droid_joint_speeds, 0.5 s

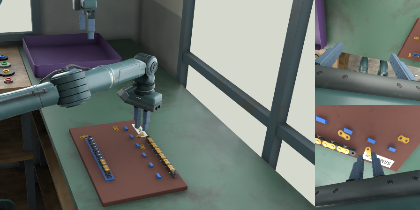R joints 109 17 -115 57 -65 85 -1, 595 -150 53, 0 0 -100, -57 82 0, 19. L joints 140 23 -127 64 -45 100 -150, 507 202 267, 0 0 -100, 0 -100 0, 110. Torso joints 265. Base. Camera 127 -1281 727, 38 82 -44, 92 -39 7

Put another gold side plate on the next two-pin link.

[-0.07, 0.01, -0.02, 0.05, -0.04, -0.09, 0.04, 0.83, 0.00, 0.00, 0.00, 0.00, 0.00, 0.00, 0.00, 0.00, 0.000, 0.000, 0.000, 0.000]
